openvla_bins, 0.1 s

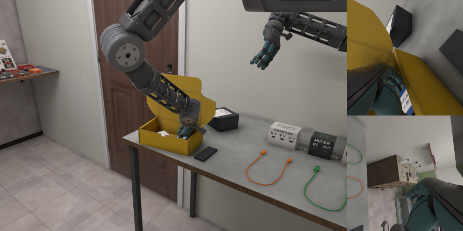R 304 -188 956, -58 77 25, 1 32 -95, 96, tips 15 -12 123, 21 106 124, 4 106 125, -13 107 122. L 31 97 1121, -44 72 54, -46 34 -82, 58, tips 15 -11 125, 21 -84 126, 4 -84 126, -13 -79 122. Base. Camera 539, 0 -93 -37

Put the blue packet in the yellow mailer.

128 128 128 128 128 128 255 128 128 128 128 128 128 128 128 128 128 128 128 128 126 127 128 128 128 197 128 130 128 128 127 128 128 127 128 128 125 128 128 128 128
